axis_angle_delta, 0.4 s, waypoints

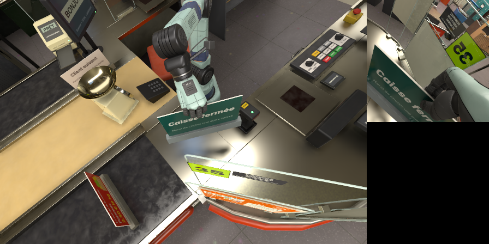R 431 -70 390, -3 0 -100, 98 20 -3, 0, tips 15 40 124, 21 55 126, 4 52 125, -13 50 121, -28 49 109. Camera 754 -91 949, -46 -6 -89, 18 97 -16

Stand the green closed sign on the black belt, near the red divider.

position: 2.2 -9.4 -3.7; rotation: 0.00 -0.02 -1.00 19.3; thumb: -0.1 1.9 -0.8; index: -0.1 -1.3 -0.5; middle: 0.0 -0.4 -0.2; ring: 0.0 -0.2 -0.1; little: 0.0 0.0 0.0
